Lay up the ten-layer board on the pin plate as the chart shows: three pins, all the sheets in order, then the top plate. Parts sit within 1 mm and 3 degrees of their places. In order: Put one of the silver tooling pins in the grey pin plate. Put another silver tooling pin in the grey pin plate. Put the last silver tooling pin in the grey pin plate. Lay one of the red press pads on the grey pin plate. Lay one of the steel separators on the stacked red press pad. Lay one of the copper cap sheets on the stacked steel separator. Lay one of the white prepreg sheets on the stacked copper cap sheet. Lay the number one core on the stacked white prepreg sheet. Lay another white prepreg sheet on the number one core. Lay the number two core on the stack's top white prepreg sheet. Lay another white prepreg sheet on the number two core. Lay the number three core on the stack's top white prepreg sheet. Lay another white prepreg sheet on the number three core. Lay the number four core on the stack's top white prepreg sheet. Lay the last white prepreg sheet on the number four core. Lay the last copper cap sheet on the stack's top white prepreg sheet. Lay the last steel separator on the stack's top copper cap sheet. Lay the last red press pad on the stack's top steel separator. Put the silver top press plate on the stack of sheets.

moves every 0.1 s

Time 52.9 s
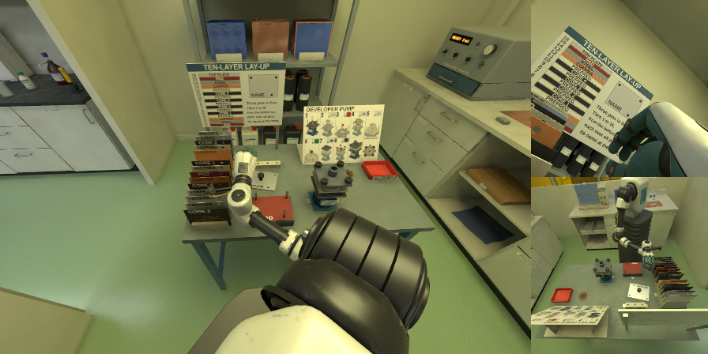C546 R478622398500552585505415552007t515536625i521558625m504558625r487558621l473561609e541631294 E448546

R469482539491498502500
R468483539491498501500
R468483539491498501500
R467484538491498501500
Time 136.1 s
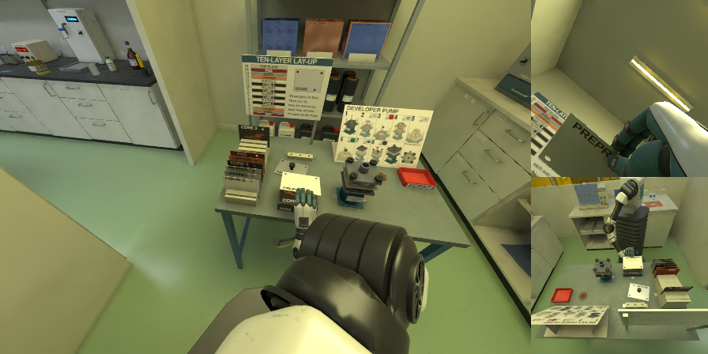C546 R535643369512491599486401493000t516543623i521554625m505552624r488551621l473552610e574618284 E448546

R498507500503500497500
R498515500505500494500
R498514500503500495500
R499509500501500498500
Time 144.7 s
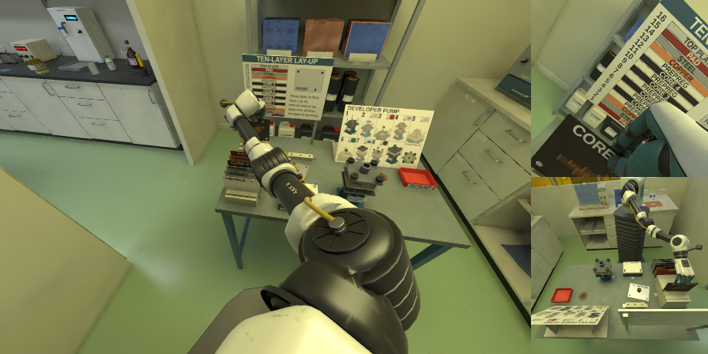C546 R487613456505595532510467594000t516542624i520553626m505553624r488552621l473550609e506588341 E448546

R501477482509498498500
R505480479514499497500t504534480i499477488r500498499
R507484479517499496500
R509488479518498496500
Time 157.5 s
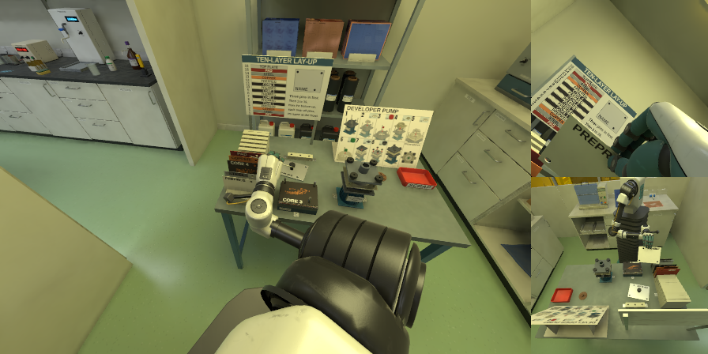C546 R507613379524547585505412547000t516542624i520553626m504552624r488551620l473550609e563624289 E448546

R523519502516509498500
R522527501516505497500
R521532498516501496500
R522531493516498496500
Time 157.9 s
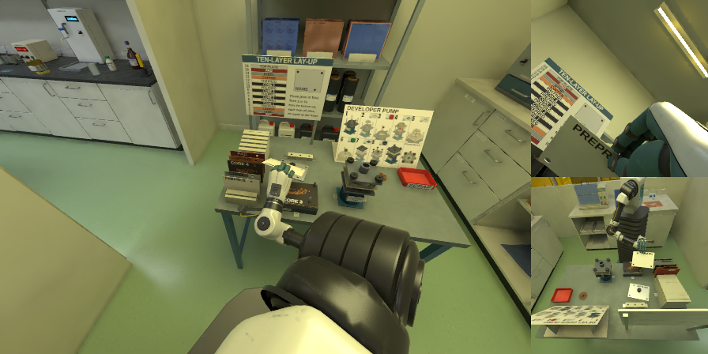C546 R517625379531524592503403525000t516542624i520553626m504552624r488551620l473550609e567622287 E448546

R524526489516497495500t503534480i499477488r500499500
R524522486515494494500
R525521484514492493500
R525522482512491493500
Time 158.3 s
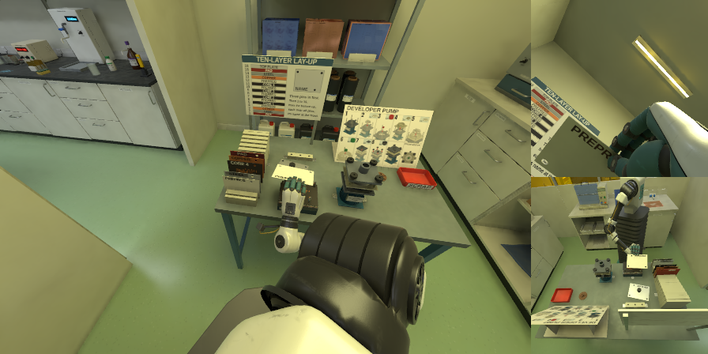C546 R528635373522501597493400502000t516542624i522553626m504552624r488552621l473550609e573619285 E448546

R523523483510491494500
R518521488506493495500
R513518493503495497500
R506509497
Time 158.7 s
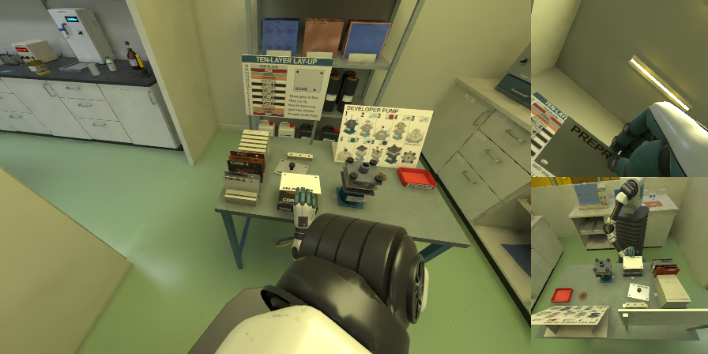C546 R535643369512491599487401493000t516542624i522553626m504552624r488552621l473550609e574618284 E448546

R500502500500500499500
R498499500
hold
R499500500501500500500
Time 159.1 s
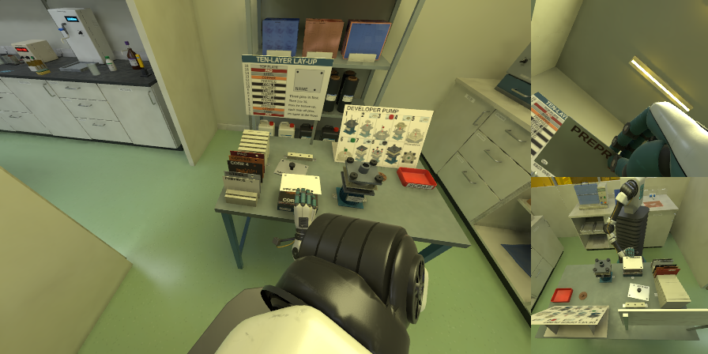C546 R535644369512491599486401493000t516542624i522553626m504552624r488552621l473550609e574618284 E448546

R499507500504501501500
R498514500507502502500
R497513500
R497508500502500500500
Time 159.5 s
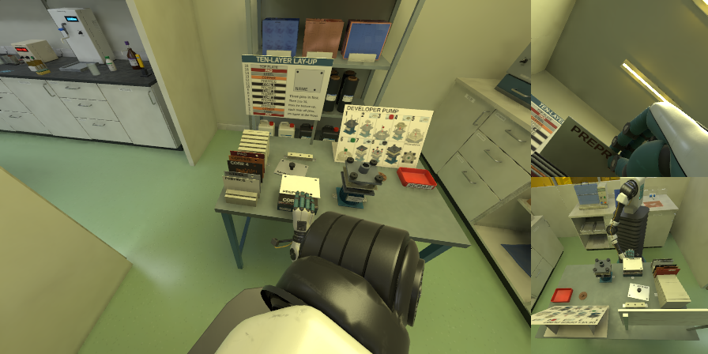C546 R535649369514485598488402486000t516542624i522553626m504552624r488552621l473550609e567623285 E448546

R498506500
R499506499
R499507499
R498508500t503534481m501493497r500497499
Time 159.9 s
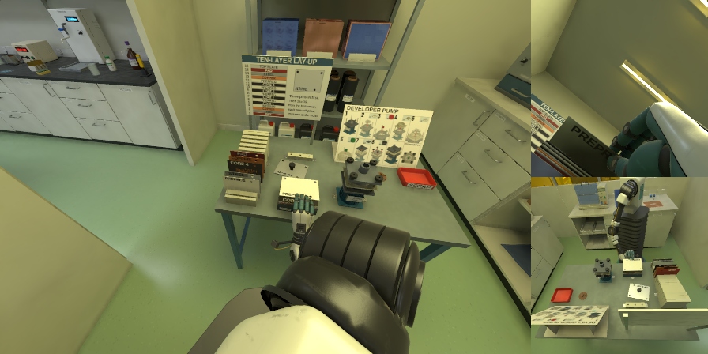C546 R535652369514484598488402486000t516542624i522553626m504552624r488552621l473550609e564625286 E448546

R498508501499500500500
R499507501497500500500
R499503500495499501500
R499500500492500501500r501496498
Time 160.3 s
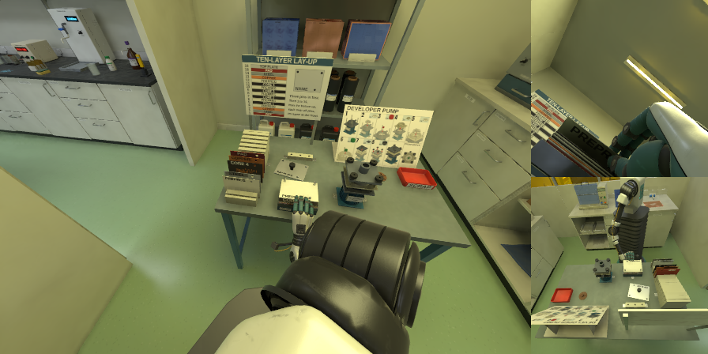C546 R535655369513490599489401491000t516542624i522553626m505552625r487552621l473550609e563625285 E448546

R499498500490500501500
R499497500490500502500
R499497500490500502500
R499498499491501502500
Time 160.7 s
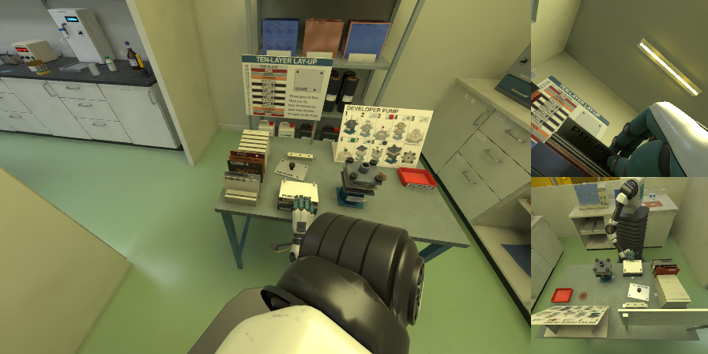C546 R535655369514505599492401506000t516542624i522553626m505552625r488551621l473550609e569623281 E448546

R498498499494501501500
R498499499498500500500
R499499500
hold
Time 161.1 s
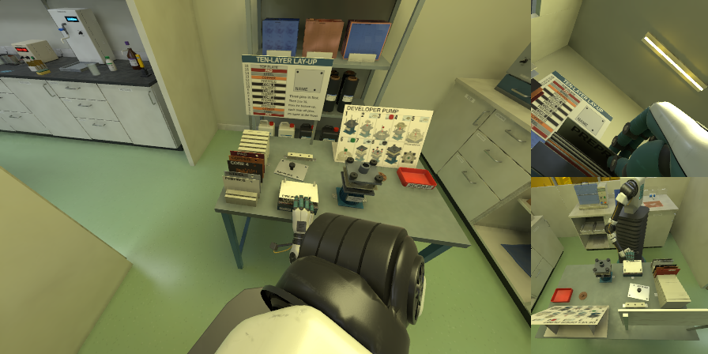C546 R535655369514508599492401510000t516542624i522552625m505552625r488551621l473550609e571622280 E448546

Rt501527487i498483492m500495498r500498499
Rt500509497i499494498m500498500r500499500
Rt500499500i501501500m500501500r500501500l500501500
Rt501497500i502503500m500503500r500503500l500504500
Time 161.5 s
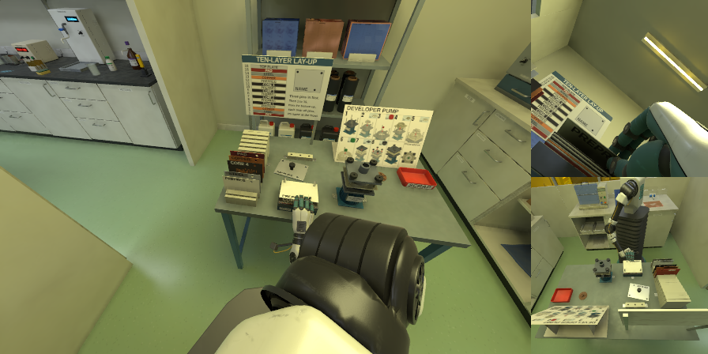C546 R535655369514508599492401510000t516539624i521554626m505553625r488552621l473551609e571622280 E448546

Rt500497500i501504500m500504500r500504500l500504500
Rm500503500
Rr500502500
Rl500501500
R498499496
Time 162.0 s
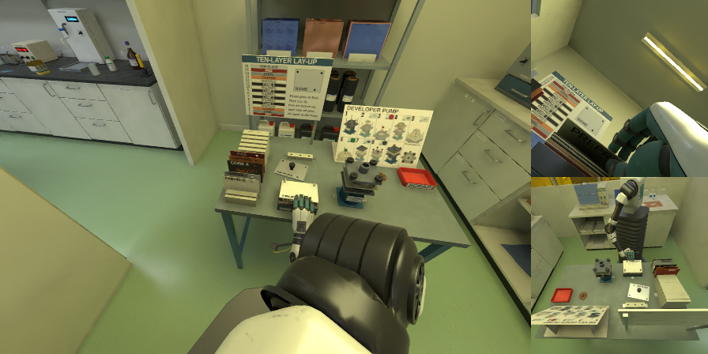C546 R535655369514508599492401510004t516538624i522557626m505556625r487556621l473554609e571622280 E448546

R495499479t500499500
R491497463499500500500t500499499
R487486468496502502500t500500499
R483475484493504503500i500501500m500501500r500502500l500505500
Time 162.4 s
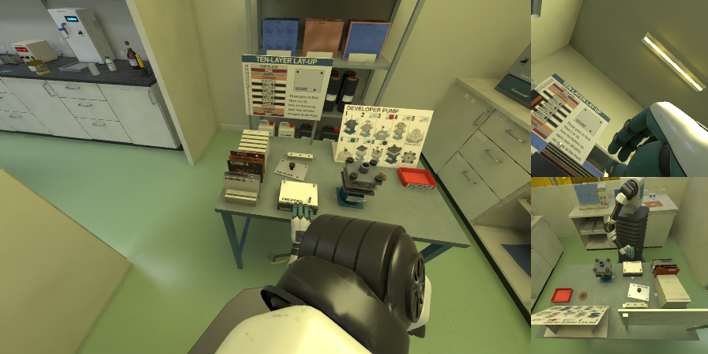C546 R532653358516511598494401513005t516537624i522557626m505556625r487556621l473555609e573621272 E448546

R475471506489504504500t500499501
R467473522487504504500i499501500r500502501
R464475530487503504500
R463477533486503505500m499501500
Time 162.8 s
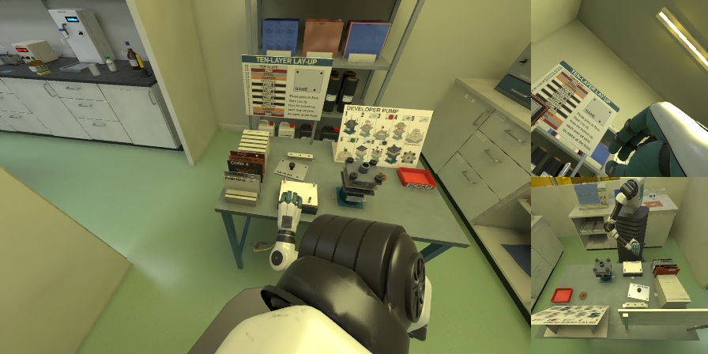C546 R520643365520530593501405531007t515536624i521558626m505557625r487558622l473560609e572622273 E448546

R464478533486502505500l500501500
R465479533487501504500
R466480534487501504500
R465480536487501505500
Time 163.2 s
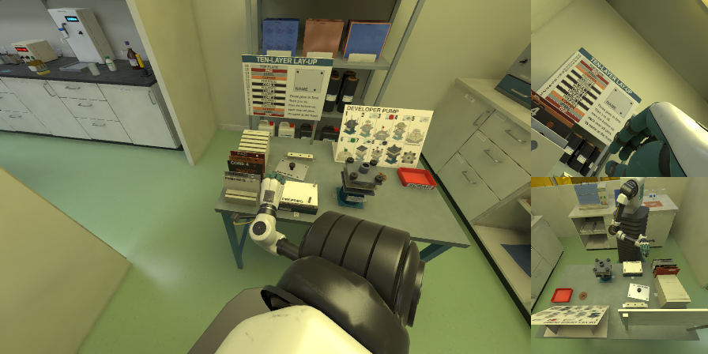C546 R506635379520550585508413549008t515536625i521558626m504558625r487558622l473561609e560628281 E448546

R465480537486500505500
R465481536485500504500
R465482535484499504500
R466484535484499505500
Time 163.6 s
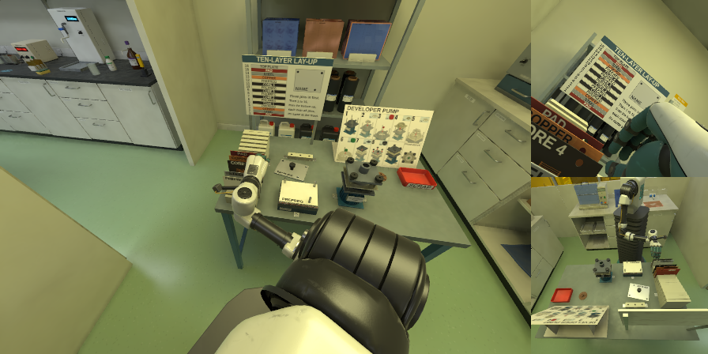C546 R491628394515568571513427567008t515536625i521558626m504558625r487558622l473561609e542631294 E448546

R469489532483498505500
R474496527483498504500
R482506519485498503500
R490515510487499502500
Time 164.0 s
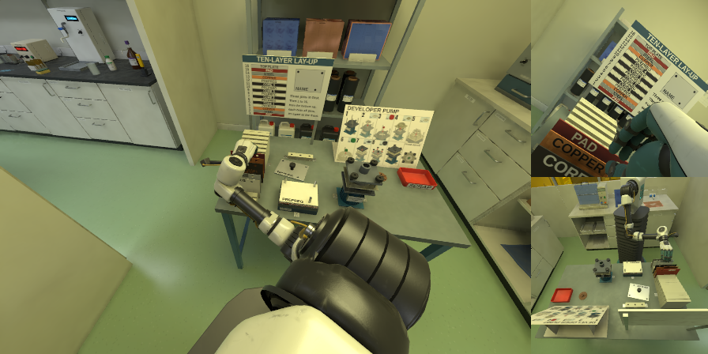C546 R480628405509584553515446583008t515536625i521558626m504558625r487558622l473561609e526628306 E448546

R496517504492499501500
R499514500
R500511498
R500508498
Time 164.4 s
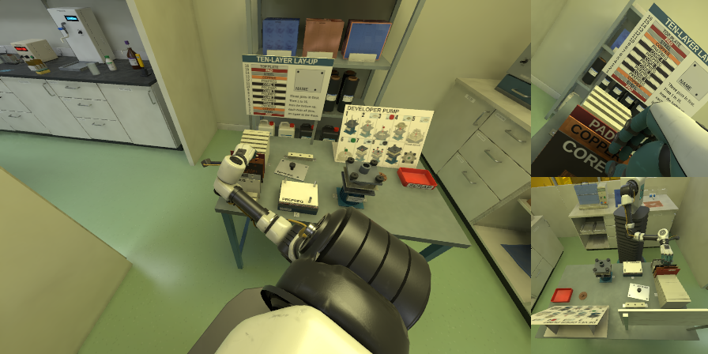C546 R478635406507588547515452587008t515536625i521558626m504558625r487558622l473561609e525627306 E448546

R500507499
R500506499
R500504499
R500502499
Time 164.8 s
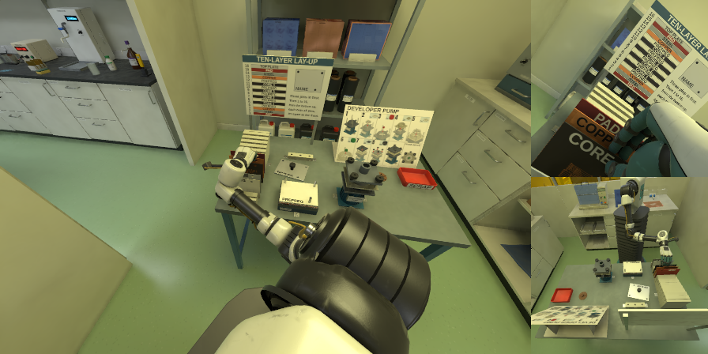C546 R479638406507588547515452587008t515536625i521558626m504558625r487558622l473561609e525628305 E448546

R500500499
hold
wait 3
R501498498
hold
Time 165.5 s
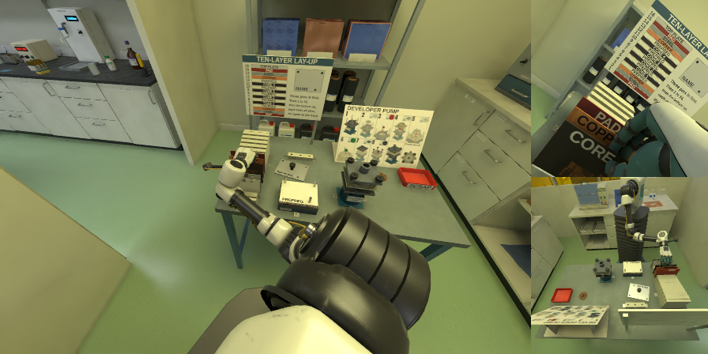C546 R479639406507588547515452587008t515536625i521558626m504558625r487558622l473561609e525628305 E448546

hold
hold
Rt500505500i500494500m500496501r500494500l499496500
hold
Rt500505500i500493499m500495500r500494500l500495500
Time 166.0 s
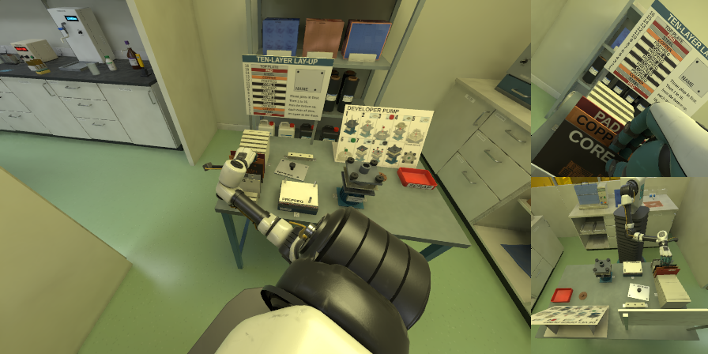C546 R479639406507588547515452587002t515538625i521555626m504555626r487555622l472558609e525628305 E448546

Rt500507498i500495498m500498499r500497499l500493500
Rt502522491i499489495m501495497r501495498
Rt504535481i498483491m501492495r501493497
R500495499499501500500t505538478i498480490m501491495
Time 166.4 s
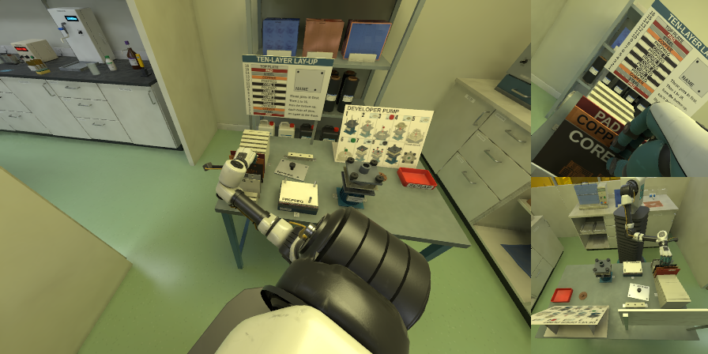C546 R479639406507588547515452587000t516540624i523552625m504553625r487554623l472551609e525628305 E448546

R500490500497501500500m500490495l500498500
R499485501494500500500r502492496
R500481501491498500500t505535480i496479490r502491496
R500479501489497501500
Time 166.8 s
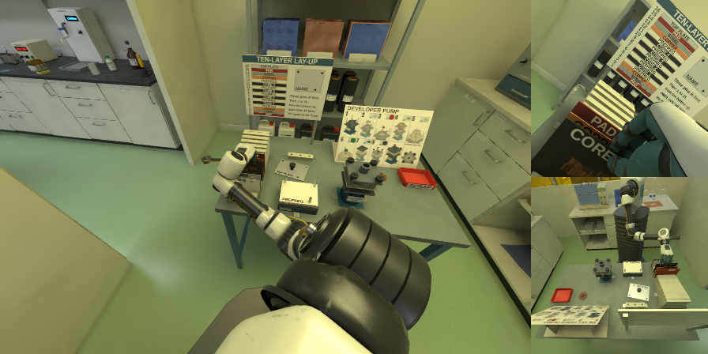C546 R479634406507592539514461591000t515542624i522552625m503553625r487554622l472549609e524626309 E448546

R500477500490496501500
R500475495495497500500
R501473488502498498500
R501475483509498497500i498478489m502492496r501495498
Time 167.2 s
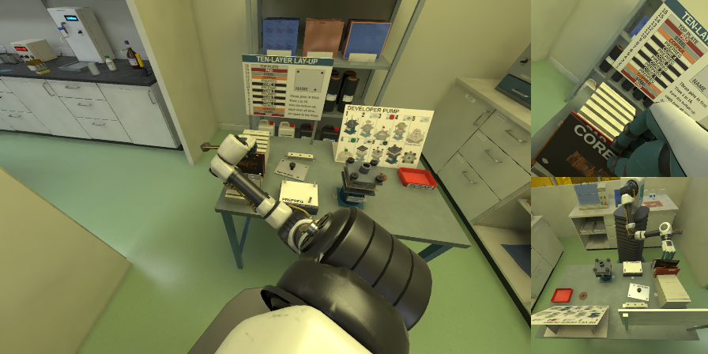C546 R479624404505594532509467594000t516542624i521553626m503551624r488549621l472549609e525623314 E448546

R503482480515498497500i498477488r500498499
R506489478518499497500
R508491479518499497500
R511491479518499496500
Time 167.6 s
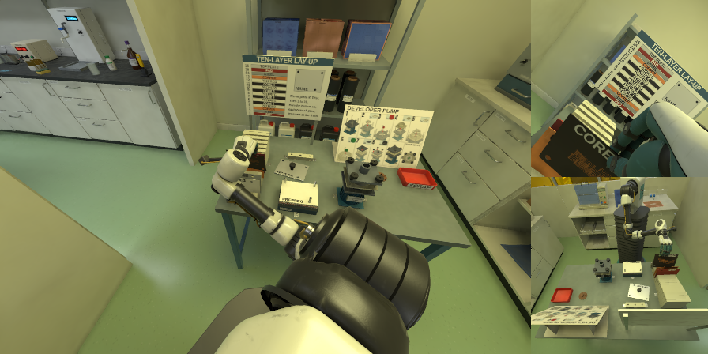C546 R482618397509584554505446584000t516542624i521553626m505551624r488549621l472549609e531628304 E448546

R515491479519499496500
R519492478519499497500
R524492478519499497500
R528493477518501497500
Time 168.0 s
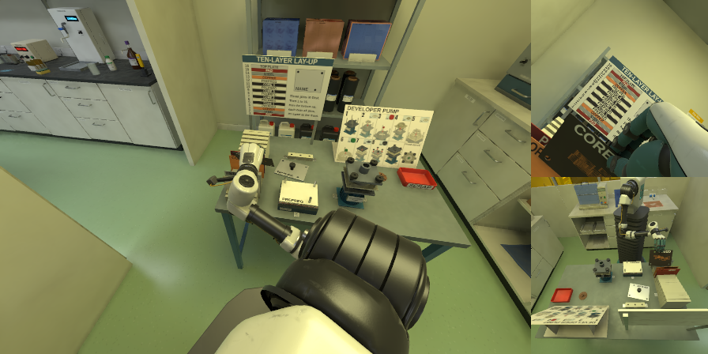C546 R490614388512565575501424565000t516542624i521553626m505551624r488549621l472549609e547629294 E448546

R530495476517505498500
R530498478517507499500
R529504483517509499500
R528511489517509498500t504535480m500494497
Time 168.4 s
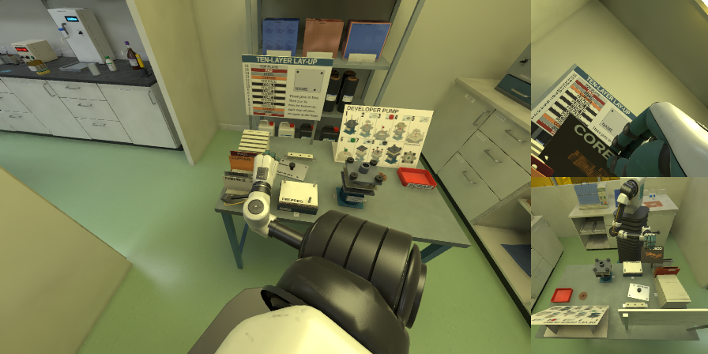C546 R503613380520544588504410544000t516542624i521553626m505551624r488549621l472549609e562625289 E448546

R528518494517507497500
R529524496518504497500
R530529495518502496500
R531530491518498495500
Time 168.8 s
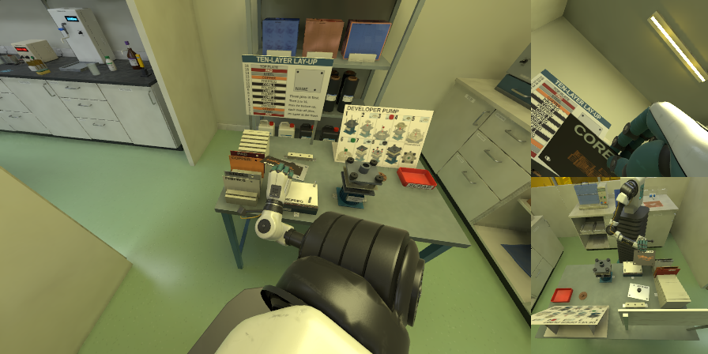C546 R516623378528518594502402519000t516542624i521553626m504551624r488549621l472549609e569621287 E448546

R532532486517495494500
R532531483514493493500
R530529482510492494500
R525526485507493495500
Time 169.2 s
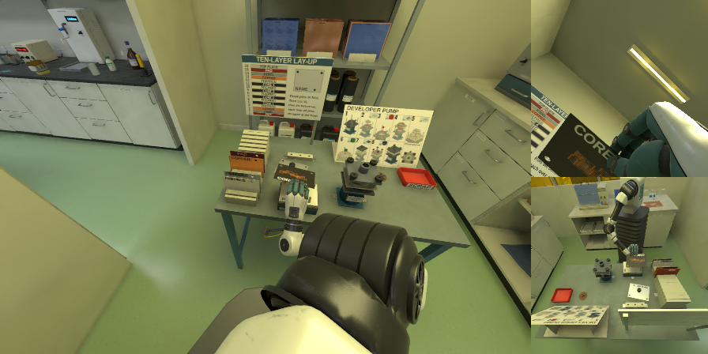C546 R530636371518495598492400497000t516542624i521553626m504551624r488549621l472549609e574618285 E448546

R517522491504495496500i498477488r500499500
R509515496
R503506499500499499500
hold
